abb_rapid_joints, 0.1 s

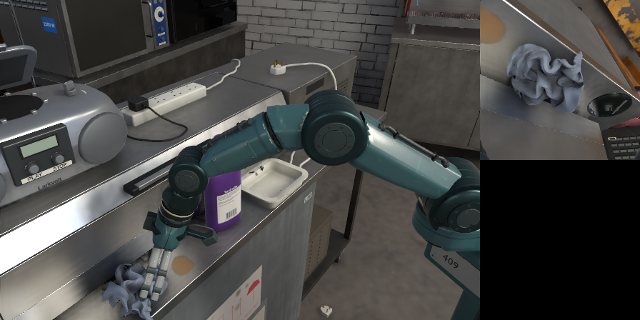R joints 23 6 53 68 4 37 -100, 636 -292 116, 34 -14 -93, 38 93 0, 106, tips 0 -84 109, 10 83 110, -10 82 110. Torso joints 747. Camera 706 253 670, -35 -78 -52, -91 41 0
MoveAbsJ [23.3,5.8,53.0,67.9,4.1,37.4,-99.8], vmax, fine, tool0;
g_MoveTo 105.9;
Set_thumb [0.0,-83.6,108.6];
Set_index [9.7,82.6,110.3];
Set_middle [-9.7,82.5,110.3];
Set_torso [746.7];

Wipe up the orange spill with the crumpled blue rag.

MoveAbsJ [24.1,5.4,57.2,64.4,4.4,36.8,-100.4], vmax, fine, tool0;
Set_thumb [0.0,-82.6,109.6];
Set_index [9.7,81.6,111.3];
Set_middle [-9.7,81.5,111.3];
